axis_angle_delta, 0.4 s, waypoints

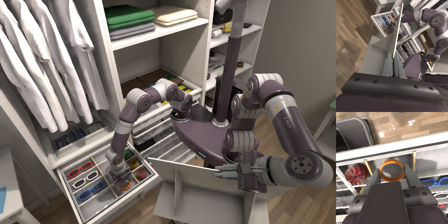R 499 -135 44, -1 1 -100, 100 1 -1, 67. L 329 287 461, 23 -72 -65, -70 -59 41, 7. Base. Camera 642 460 959, -47 -62 -63, -78 62 -4

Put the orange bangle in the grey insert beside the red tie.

right position: 0.0 0.0 -2.6; rotation: -0.58 -0.77 -0.27 0.6; gripper: 5.7
left position: 0.0 -0.1 0.0; rotation: 0.25 0.91 -0.34 0.2; gripper: 0.0
base: 0.0 0.0 0.0
